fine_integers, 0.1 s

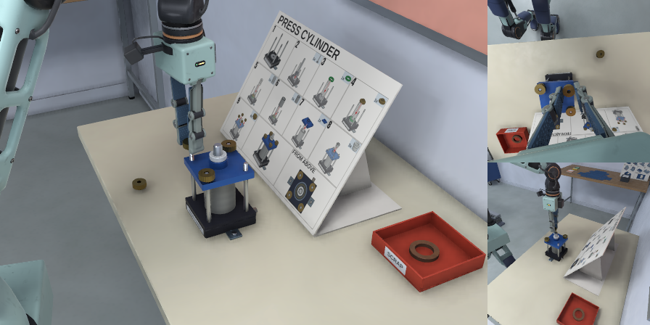R 350 328 962, 0 1 -100, -40 92 1, 27. Base. Camera 256 -566 1474, 17 83 -54, 98 -21 -1
34985,32820,96201,6395,-30753,-82,2651,0,0,0

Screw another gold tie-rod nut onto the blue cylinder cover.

35052,32853,96018,6356,-30770,-57,0,-5,18,0
